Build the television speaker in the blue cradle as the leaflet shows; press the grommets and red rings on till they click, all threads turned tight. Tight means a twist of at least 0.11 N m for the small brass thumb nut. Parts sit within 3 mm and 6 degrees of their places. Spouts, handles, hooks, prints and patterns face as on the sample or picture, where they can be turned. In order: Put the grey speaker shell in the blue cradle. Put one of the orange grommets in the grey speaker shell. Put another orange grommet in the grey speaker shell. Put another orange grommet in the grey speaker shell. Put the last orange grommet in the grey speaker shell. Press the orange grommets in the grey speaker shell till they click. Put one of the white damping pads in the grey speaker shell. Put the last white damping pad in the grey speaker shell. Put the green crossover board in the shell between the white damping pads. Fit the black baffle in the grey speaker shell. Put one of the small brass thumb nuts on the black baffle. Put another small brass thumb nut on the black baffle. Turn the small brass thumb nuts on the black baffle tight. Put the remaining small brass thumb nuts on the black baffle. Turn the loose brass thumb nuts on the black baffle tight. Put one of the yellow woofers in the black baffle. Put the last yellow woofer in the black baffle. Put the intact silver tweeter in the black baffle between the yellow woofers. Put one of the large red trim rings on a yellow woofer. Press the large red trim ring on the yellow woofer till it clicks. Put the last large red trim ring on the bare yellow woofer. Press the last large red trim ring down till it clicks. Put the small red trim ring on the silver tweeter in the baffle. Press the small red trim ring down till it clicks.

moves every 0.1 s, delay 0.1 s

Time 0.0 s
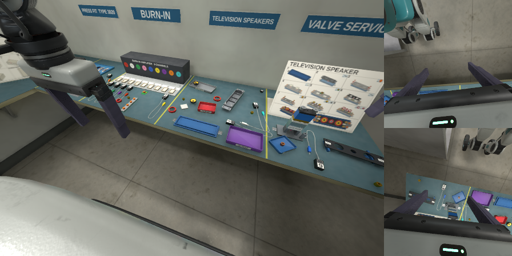C549 R629556307500600500405500530128e565489267 L440568308500600500405500530128e376503268

hold
B503500501
B512500505
B523500510
B535500514
B545501518
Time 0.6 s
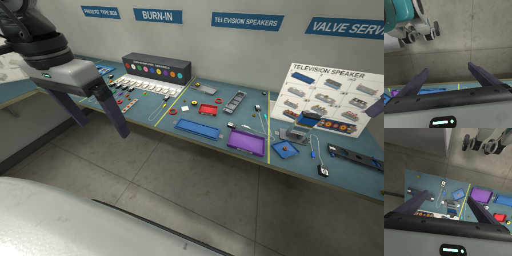C548 R629556307500600500405500530128e565489265 L440568309500600500405500530128e376503267

B552501521
B558501523
R500500501 B562501525
B565502526
B564502526
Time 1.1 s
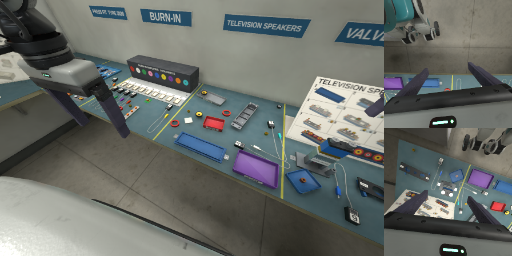C549 R629556307500600500405500530128e564489263 L440568308500600500405500530128e376503266

R499500500 L499500500 B561502525
B557501524
B551501521
B542501517
L500500499 B532501513
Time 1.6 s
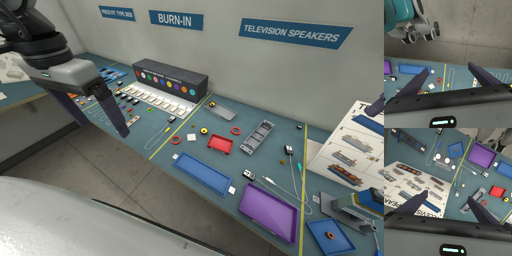C549 R628556307500600500405500530128e564489264 L440568308500600500405500530128e376503266

B521500509
R500499498 B510500504
hold
R500499498
hold
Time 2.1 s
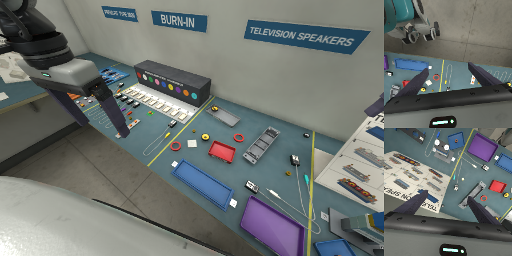C549 R629556307500600500405500530128e565489267 L440568308500600500405500530128e376503268

hold
hold
hold
hold
hold
L499500502500499499500
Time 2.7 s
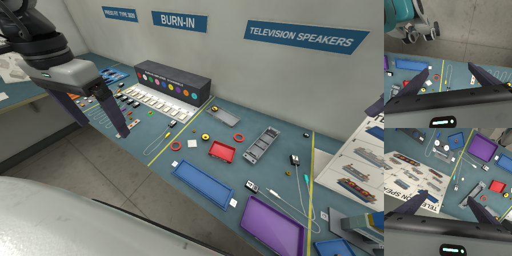C549 R629556307500600500405500530128e565489267 L440568308500600500405500530128e376503268

L498500503500497498500
L497500505500496497500e497504497
L496500508500494496500e497504496
L495500510499492495500e495508496
L493501511499491495500e494511496
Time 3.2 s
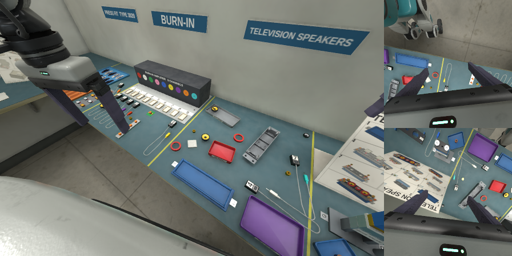C549 R629556307500600500405500530128e565489267 L438568311505600500403505522128e375506267

L492502512499490494500e493513495
L492503514499490493500e492516496
L491504516499489492500e492518496
L490506517498488491500e493519497
L491509518497487491500
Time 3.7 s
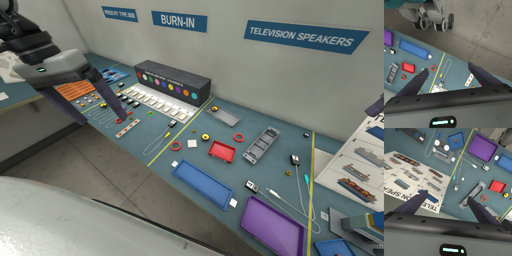C549 R629556307500600500405500530128e565489267 L434569319520598500402520502128e371514265

L492512518497487491500
L492514518496488491500e495525502
L494516519495488491500e497528507
L496520520494489492500e498527508
L499522520494490492500e500524511
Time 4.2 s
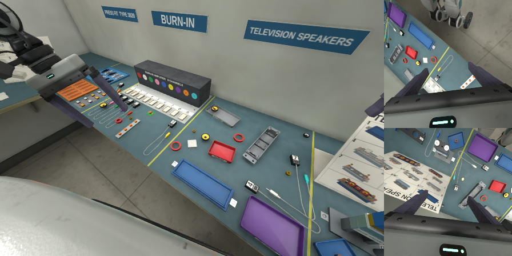C549 R629556307500600500405500530128e565489267 L430577329537593498410536477128e368527266

L502524519494491493500e503523515
L504525519493492495500e505523517
L506526519493493496500e507522520
L508527520494494498500e509518521
L510526519494494499500e511511523
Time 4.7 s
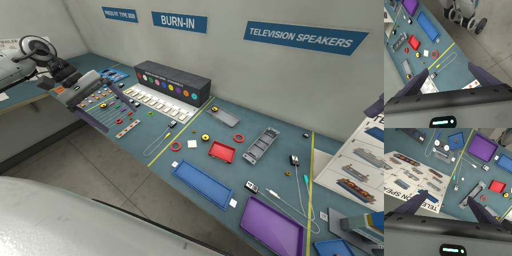C549 R629557307500600500405500530128e565489267 L431591340549587493419542459128e370541274

L511524519494495501500e513507524
L510523519495496503500e515505525
L508522519496497505500e516501525
L505519519496497506500e516495523
L502515519497497508500e517492523
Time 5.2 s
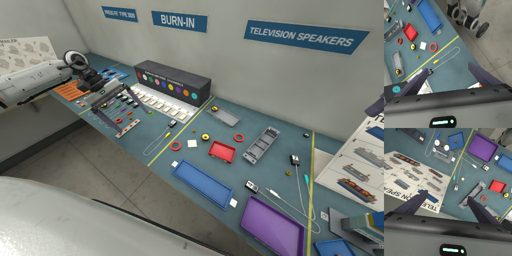C549 R629556307500600500405500530128e565489267 L437603350545588487421533449128e378544288

L500512520499497509500e517493521
L496509521500497510500e517490520
L492505521501497511500e516486518
Re500500499 L489500522502497511500e515484515
L487496521503497511500e514484512
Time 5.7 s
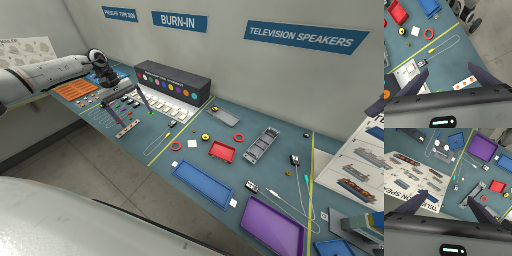C549 R629556307500600500405500530128e565489267 L434608362529595487419517443128e388539299

L485493521503497511500e514484511
L484491520504497511500e513483510
L484490519504497510500e512483508
L484488517504496509500e509484504
L485487515504497507500e508485504
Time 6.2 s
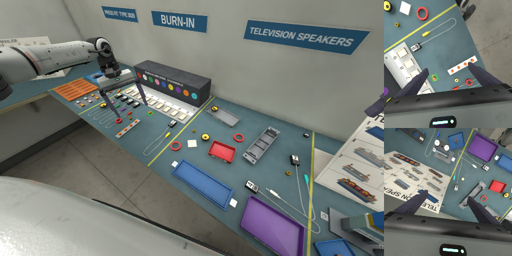C549 R629556307500600500405500530128e565489267 L426604373511599494421505439128e395530305

L486488512503498506500
L489490510503498506500
L491493507502498505500
L494495505e504494501
L497497503501499501500
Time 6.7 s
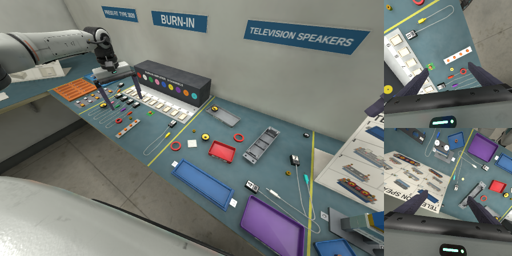C549 R629556307500600500405500530128e565489267 L419598378501600499423500436128e398525307

hold
hold
hold
B496500503
B485500515
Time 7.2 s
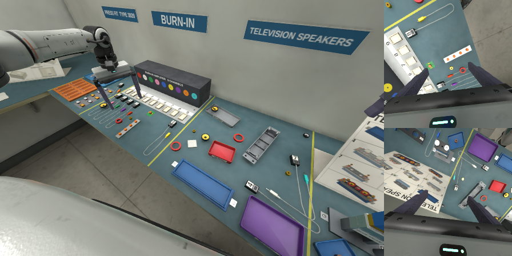C549 R629556307500600500405500530128e565489267 L419598379500600500424500435128e399524307

B469499530
R497497498 L497499497 B458498541
B455498544
R500500500 B461499539
B474500526
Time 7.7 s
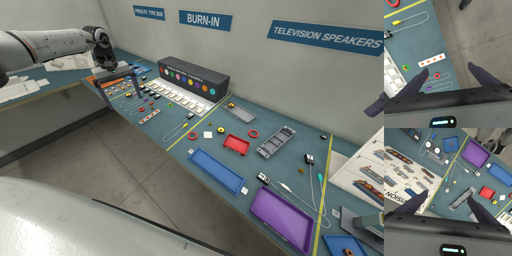C548 R628556307500600500405500530128e567489268 L419598379500600500424500435128e401524311

B493500512
R502502501 L503501502 B513500512
B530500525
R500501504 L500502502 B542501539
L497502501 B546502545
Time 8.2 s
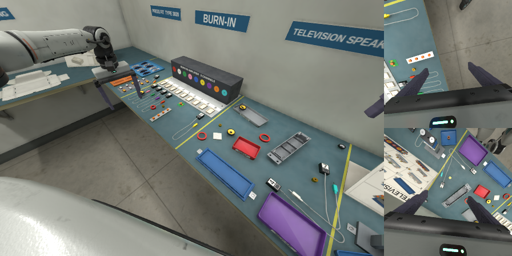C549 R628556307500600500405500530128e564488264 L419597379500600501424500436128e399524306

B542502541
B529501529
B512500512
R501499496 L502498498
hold
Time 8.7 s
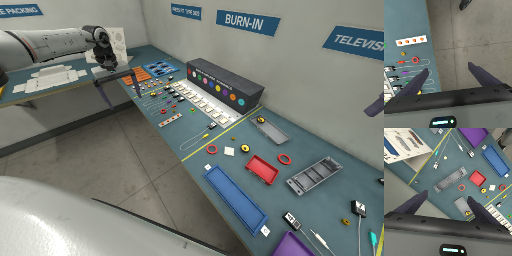C549 R629556307500600499405500530128e565489266 L419598379500600500424500436128e398524306

hold
hold
hold
hold
hold
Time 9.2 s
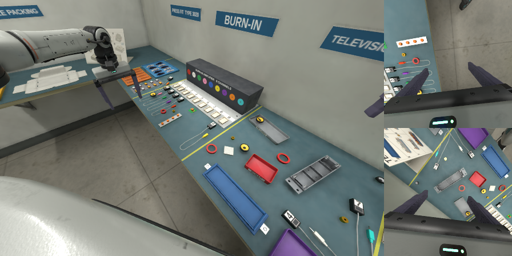C549 R629556307500600500405500530128e565489267 L419598379500600500424500436128e399524307

hold
R500504500500495500460 L512505500500500500460
R499509499500490500460 L526511501500500500460
R499514500500486500460 L539517502500500500460
R499516500500484500500 L547521502500500500460
R499517499500482500461 L550522501500500500460
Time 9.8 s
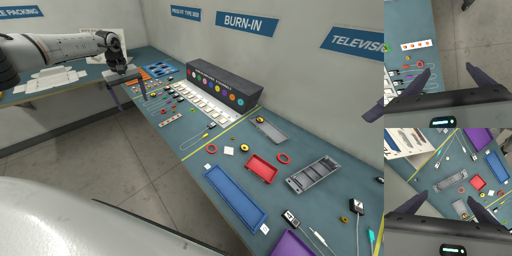C549 R628560307500600500401500517117e565489267 L429602379500600500424500435105e403525310

R499517499500481500500 L551521501500500500460
R499517499500481500500 L550521502500500500461
R499517499500482500500e502499499 L548521502
R499517499500482500500e503498498 L539517501
R499517500500481500500e503499499 L529512501
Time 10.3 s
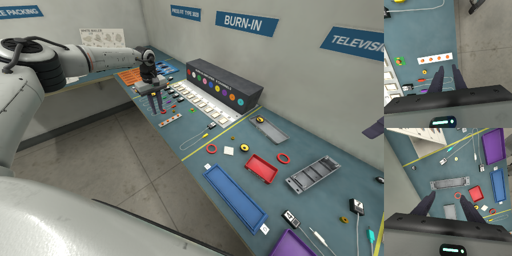C549 R628569306500600500402500482078e565489267 L457614380499600500424499435027e420530317

R499517499500481500500e501503502 L515506501
R499517499500482500500e497507506
R498517500500482500500
R498517500500481500500
R499517499500481500500
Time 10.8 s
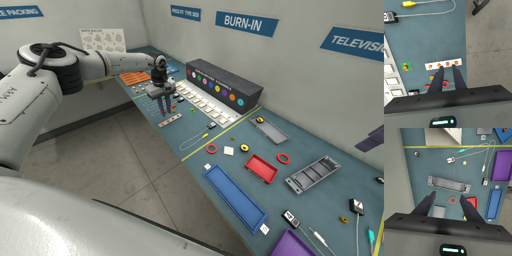C549 R627579306500600500414500448078e565491269 L464618381500600500424500435027e426532319

R499517499500482500500e498508505
R499517499500482500500e497509506
R499517500500481499500e501504503 L500500500
R499517500500481500500e502503502
R499517499500482500500e499508505
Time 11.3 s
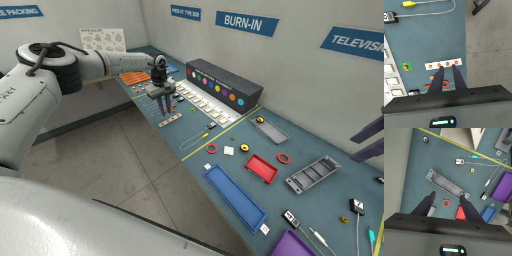C549 R627588305500600500438500421078e566494271 L464617381500600500424500435027e426532319

R499517499501482500500e499508505
R498517500500481500500
R499517500500481500500e500508505
R499517499500482500500e500509505
R499517499500482500500e502506503
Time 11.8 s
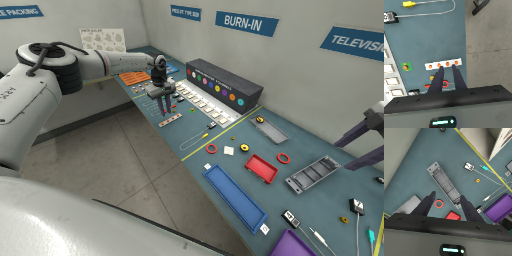C549 R626598305500600500470500405078e566498273 L464617381500600500424500435027e426532319

R499517499500481500500e501507504
R499517499500481500500e499510506
R499517500500482500500
R498517500500482500500
R499517500501481500500e500510505
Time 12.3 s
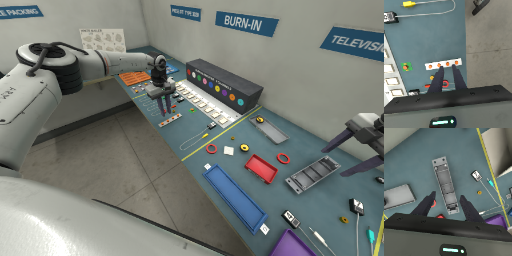C549 R625607305500600500505500400078e567503276 L464617381500600500424500435027e426532319

R499517499500481500500e499511505
R499516499500483500500e499511505
R499513499500486500500e498511505
R499510499500489500500
hold
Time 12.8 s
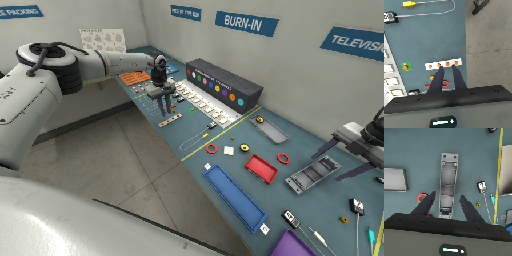C549 R625616304500600500537500407078e567508278 L464617381500600500424500435027e426532319

R500501500
hold
hold
R501510502 L500510501
R501521504 L500520501
R501527503e501522507 L500528501
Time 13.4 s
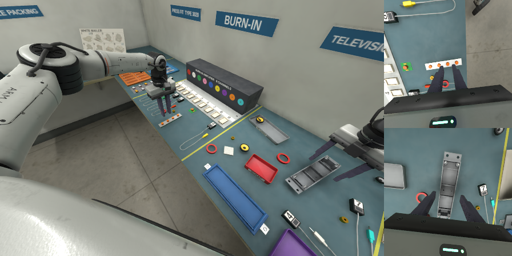C549 R625619305500600500542500409078e568510279 L464619381500600500424500435027e426533319

R501526501e499523507 L500528502e507512501
R500520500 L500521501
R500512500 L500511500
R500505500
hold
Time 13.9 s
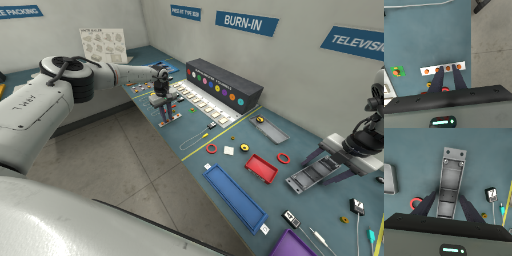C549 R625630305500600500542500409078e569519282 L464631381500600500424500435027e429539320

hold
R500500500500500499474 L500500500500500499482
hold
L500500500500500500500
hold
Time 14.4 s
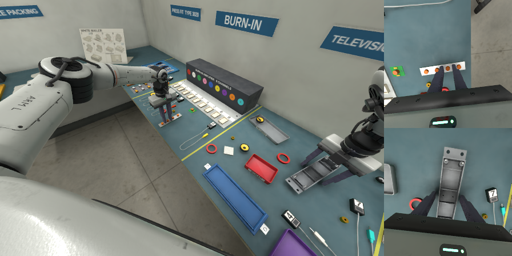C549 R625631305501600500542500409070e568519282 L464631381501600500424500435023e428539320

hold
hold
R500499500500500501492 L500498500500500500497
R500491500 L500490500500500500497
R500481500 L500480500500500500497
R500469500 L501468498500500500497
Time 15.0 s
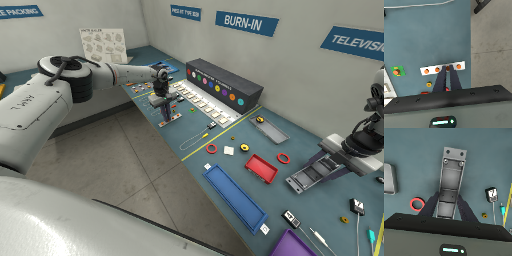C549 R625629305500600500542500409057e568519281 L464629381500600500424500435011e428538320

R500463500 L504461494500500500497
R500467500 L511470483500500500497
R500478500 L518484473499500500497
R500489500 L518494474499500500497
L513498481500500500497
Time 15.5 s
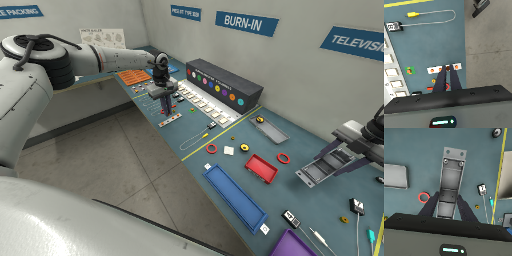C549 R625614305500600500542500409057e565510279 L469614375500600500424500435011e423528318

L506501489500500500497
L502501496499500500497
L500500500499500500497
L500500500499500500497
L500500500500500500497
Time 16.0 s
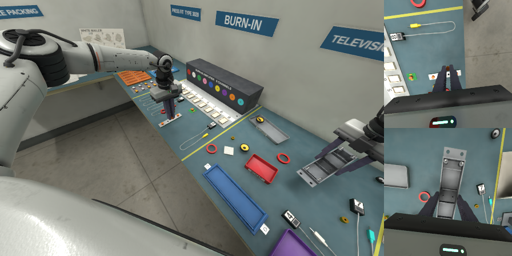C549 R625613305500600500542500409057e564510279 L473613369500600500424500435011e422526317

R500499500 L501500498500500500497
R500495500500498500500 L504498488500500500497
R500490500500495500500 L508496475500500500497e490489495
R500488500500495499500 L511494462500500500497e488486494
R500490500500494500500 L514494453500500500497e487486493
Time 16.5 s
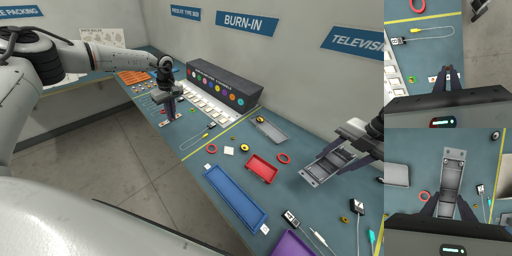C549 R625611305500600500545500411057e564508279 L475613364500600500424500435011e420524317

R500495500500484500500 L515494450e490488494
R500498500500474500500 L515494451e494489495
R500499500500469500500 L512495460e498491497
R500500500500469500500 L508496471
R500500500501469500500 L504498484499500500497
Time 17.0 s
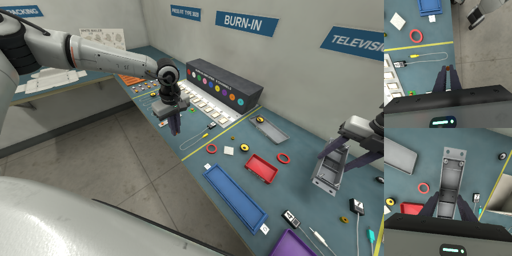C549 R625608305500600500574500432057e565505277 L482609339500600501424500435011e416518314

R500500500500471500500 L502500495499500500497
R499499500500482500500 L500500500499500499497
L500500500499500499497
hold
R501500500500500500500 L500500500500500501497
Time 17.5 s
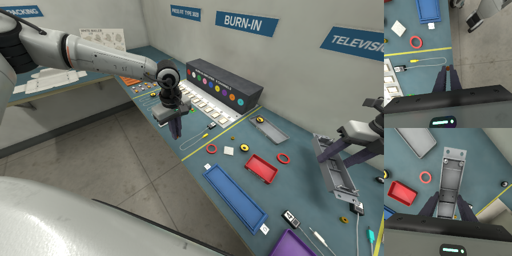C549 R625609305500600500594500467057e567503276 L483609335501600500424500435011e415517313

R501500500 L500500500500500501497
L500500500500500500497
L500500500500500500497 B500500499
B500500489
L500500500500500500497 B500500472
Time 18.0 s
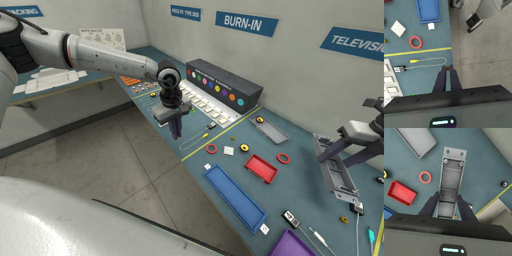C549 R625609305500600500594500467057e567503276 L484609335500600500424500435011e416517314

R501500499 L501500500 B500500456
R501500498 B500500445
L501500500501501500500 B501500443
B501500448
B500500461
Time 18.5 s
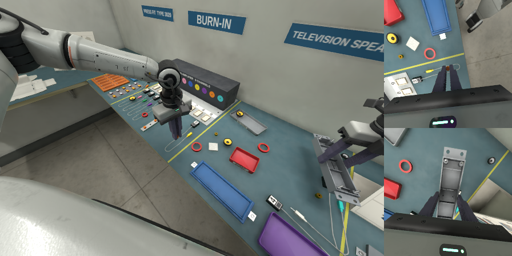C549 R625609305500600500594500467057e567503276 L484609335500600500423500436011e416517314

B500500479
L499500500500499499497
R499499502 L498500500500499499497
L499500500500500500497
hold
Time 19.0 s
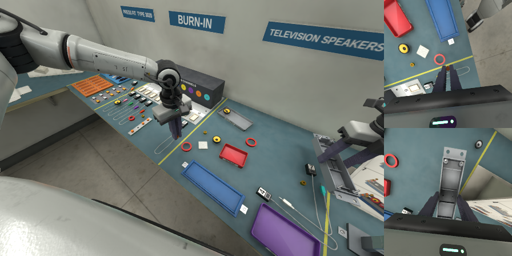C549 R625609305500600500594500466057e567503276 L484609335500600500424500435011e415517313

L500500500500500500497
L499500500500500500497
L499500500500500500497
L500500500500500500497
L501500500500500500497
L500500500500500500497
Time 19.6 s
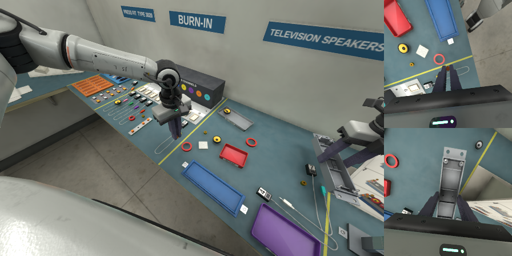C549 R625609305500600500594500466057e567503276 L483609335500600500424500435011e415517313

L500500500500500500497
hold
L500500500500500500497
L500500500500500500497
L500500500500500500497
L500500500500500500497
L500500500500500500497
L500500500500500500497
L500500500500500500497
L500500500500500500497
Re503497498 L500500500500500500497
Re507493495 L500500500500500500497
Re509492494 L500500500500500500497
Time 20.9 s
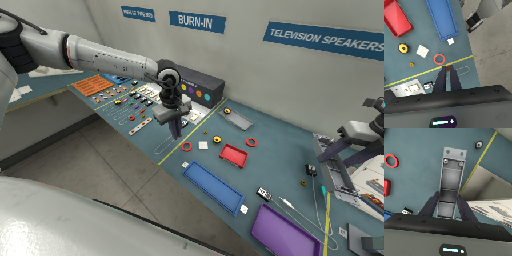C549 R625609305500600500594500467057e568502275 L484609335500600500424500435011e415518314

R495499498 L503500494500500500497
R487499496e488496500 L508500486500500500497
R476499494e477496501 L515499477500500500497
R469499491 L520499469500500500497
R470499491499500501500 L520500469500500500497
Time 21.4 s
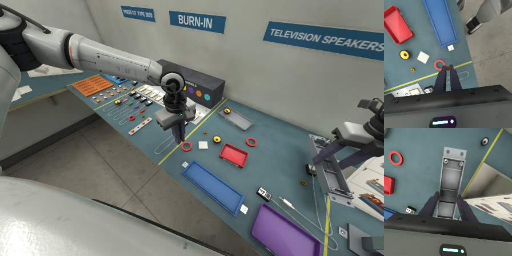C549 R618608303501600501594500466057e564499274 L488609327500600500424500435011e418516314

R477500493 L515500475500500500497
R486500497e494493496 L509500485499500500497
hold
hold
R500500500 L500501500
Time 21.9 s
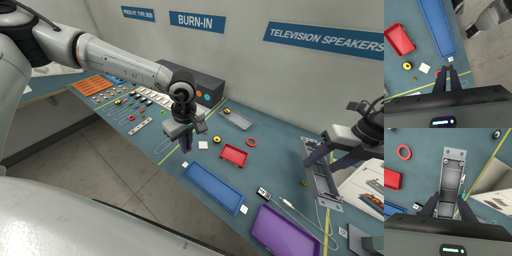C549 R609608301500600500594500466057e557495272 L494609318500600500424500435011e424515315

hold
L500500500 B495500497
B482500491
B467500483
B455501477
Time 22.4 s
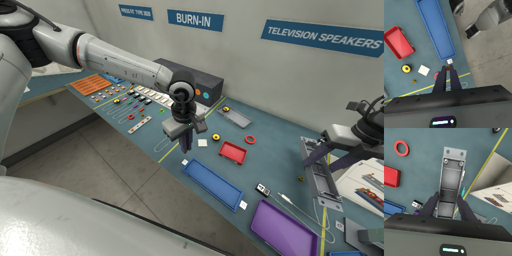C549 R609609300499600499594500466057e557495273 L494609318500600499424499435011e424515316

R500498497 B450501474
R500499499 B453501476
L500500500500500500497 B463501481
R500500502 L500501501500500500497 B479501489
hold
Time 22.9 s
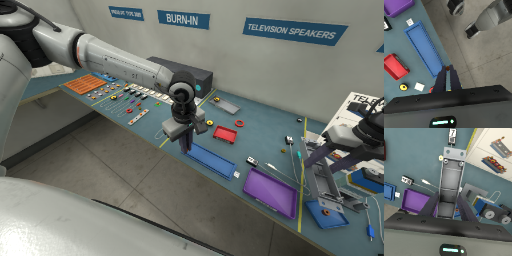C548 R609608301499600500594501466057e558495274 L494609319500600500424500435011e424515317

L500501502499500500497
hold
hold
hold
hold
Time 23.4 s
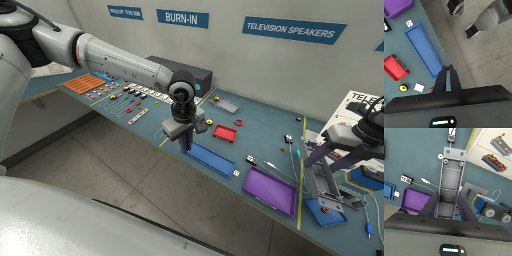C549 R609608301500600500594500466057e557495272 L494609318500600500424500435011e424515316

L500501501
hold
L500500500500500500497
L500500500500500500497
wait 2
L500500500500500500497
L500500500500500500497
L500500500500500500497
L500500500500500500497
L500500500500500500497
L500500500500500500497
L500500500500500500497
L500500500500500500497
L500500500500500500497
L500500500500500500497
L500499500500500500497
L500500500500500500497 B499500504
B495500517
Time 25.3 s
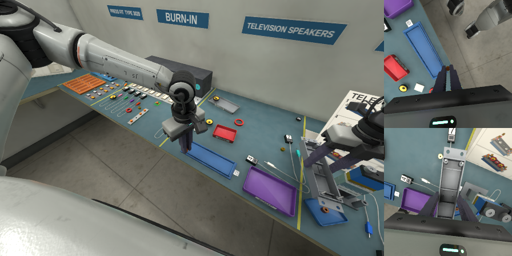C549 R609608301500600500594500466057e557495272 L494609318500600499424499435011e424515315

L500500500500500500497 B489500535
R498498500 L498500499500500500497 B485499549
R498498500 L498500499500500499497 B484499554
L499500500500500500497 B485499550
L500500500500500500497 B489500538
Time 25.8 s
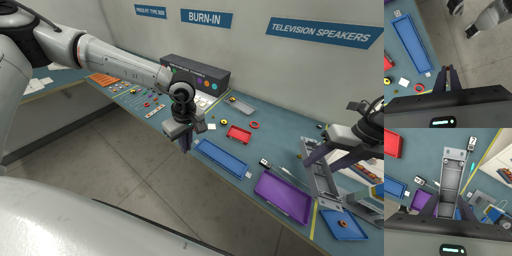C549 R609608301500600500594500466057e557495272 L494609319500600499424500435011e424515316

L501499500500500500497 B494500520
hold
R502501500 L502500501
hold
hold
